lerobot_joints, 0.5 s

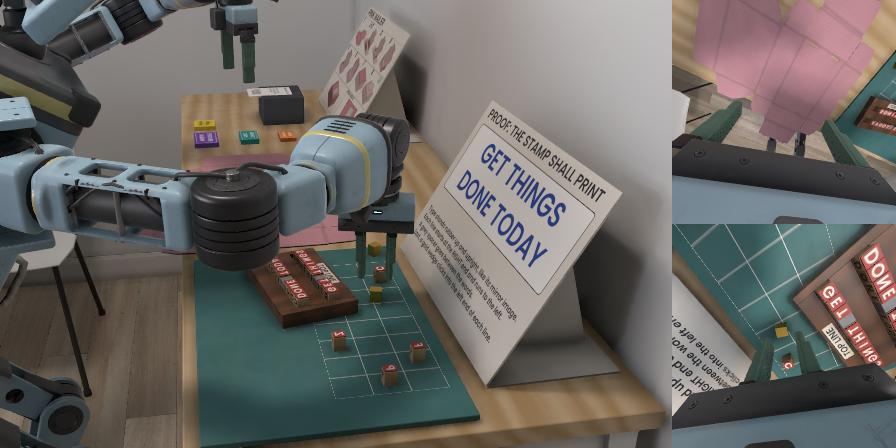R joints 123 51 -89 88 -90 91 -23, 574 -332 61, 0 1 -100, -86 50 0, 30. L joints 137 26 -72 86 102 -115 65, 520 137 273, 0 0 -100, 0 -100 0, 110. Torso joints 326. Base. Camera 74 -1271 620, 38 83 -41, 91 -42 1
{"right_j1.pos": 122.8, "right_j2.pos": 51.2, "right_j3.pos": -88.6, "right_j4.pos": 88.1, "right_j5.pos": -89.8, "right_j6.pos": 91.3, "right_j7.pos": -23.0, "right_grip.pos": 28, "left_j1.pos": 136.9, "left_j2.pos": 26.3, "left_j3.pos": -71.6, "left_j4.pos": 86.4, "left_j5.pos": 102.5, "left_j6.pos": -115.1, "left_j7.pos": 65.0, "left_grip.pos": 100, "t1.pos": 325.8, "forward.pos": 0.0, "left.pos": 0.0, "turn_left.pos": 0.0}

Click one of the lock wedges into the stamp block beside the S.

{"right_j1.pos": 121.1, "right_j2.pos": 51.5, "right_j3.pos": -88.9, "right_j4.pos": 88.2, "right_j5.pos": -91.1, "right_j6.pos": 89.1, "right_j7.pos": -22.4, "right_grip.pos": 28, "left_j1.pos": 136.9, "left_j2.pos": 26.3, "left_j3.pos": -71.6, "left_j4.pos": 86.3, "left_j5.pos": 102.5, "left_j6.pos": -115.1, "left_j7.pos": 65.0, "left_grip.pos": 100, "t1.pos": 325.8, "forward.pos": 0.0, "left.pos": 0.0, "turn_left.pos": 0.0}
